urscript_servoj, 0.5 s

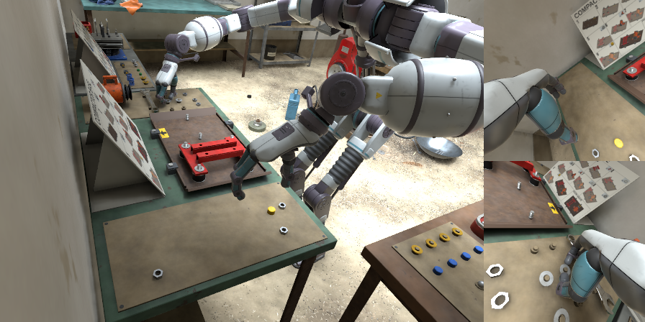R joints 51 69 -40 104 80 -46 -21, 651 -395 9, 0 -1 -100, 75 66 0, 11, tips 24 34 133, 26 78 135, 9 54 86. L joints 118 83 -101 119 62 -51 41, 650 419 175, 0 0 -100, -100 9 0, 97, tips 22 0 153, 33 -117 155, 9 -116 155. Torso joints 452. Base. Camera 979 856 608, -42 -70 -57, -89 44 12
servoj([0.8884, 1.2099, -0.7023, 1.8093, 1.4008, -0.8079, -0.3610]) # right
rq_move(231) # right
set_thumb([0.024, 0.034, 0.133]) # right
set_index([0.026, 0.078, 0.135]) # right
set_middle([0.009, 0.054, 0.086]) # right
servoj([2.0516, 1.4419, -1.7647, 2.0752, 1.0807, -0.8977, 0.7241]) # left
rq_move(48) # left
set_thumb([0.022, 0.000, 0.153]) # left
set_index([0.033, -0.117, 0.155]) # left
set_middle([0.009, -0.116, 0.155]) # left
set_torso([0.452])
set_base([0.000, 0.000, 0.0000])

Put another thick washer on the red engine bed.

servoj([0.9058, 1.2287, -0.6954, 1.8304, 1.4149, -0.8282, -0.3464]) # right
rq_move(236) # right
set_thumb([0.024, 0.035, 0.133]) # right
set_index([0.026, 0.076, 0.135]) # right
servoj([2.0502, 1.4413, -1.7658, 2.0744, 1.0798, -0.8964, 0.7247]) # left
set_thumb([0.022, 0.001, 0.153]) # left
set_index([0.033, -0.116, 0.155]) # left
